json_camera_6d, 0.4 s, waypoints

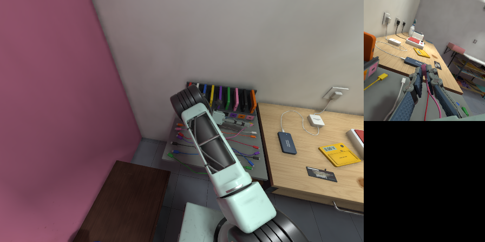R 333 17 763, 96 26 -9, -14 19 -97, 11. Base. Camera 695, 0 -65 -76
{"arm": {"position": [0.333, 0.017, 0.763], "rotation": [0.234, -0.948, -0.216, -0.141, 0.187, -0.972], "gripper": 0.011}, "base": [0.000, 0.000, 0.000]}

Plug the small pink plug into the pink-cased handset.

{"arm": {"position": [0.312, 0.000, 0.781], "rotation": [-0.029, -0.994, 0.102, -0.006, -0.102, -0.995], "gripper": 0.000}, "base": [0.000, 0.000, 0.000]}
